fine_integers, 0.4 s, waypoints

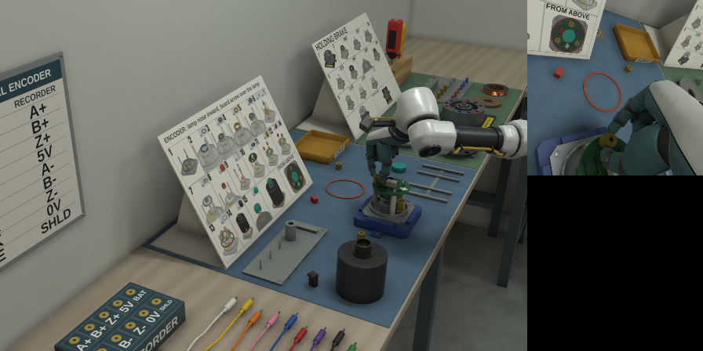R 529 -381 111, 0 0 -100, -4 -100 0, 8, tips 13 31 124, 17 63 125, 7 45 62, -10 43 56, -22 42 51. Base. Camera 1256 756 797, -33 -82 -46, -93 37 0
52867,-38116,11097,-31409,577,-18,846,1328,3064,12356,1658,6309,12538,682,4511,6232,-1038,4256,5591,-2185,4161,5056,0,0,0

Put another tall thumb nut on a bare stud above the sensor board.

52809,-38173,11609,-31403,581,-6,1160,1439,2751,12454,1586,6560,12539,682,4284,6969,-1038,4156,5991,-2093,3940,5674,7,-5,-1
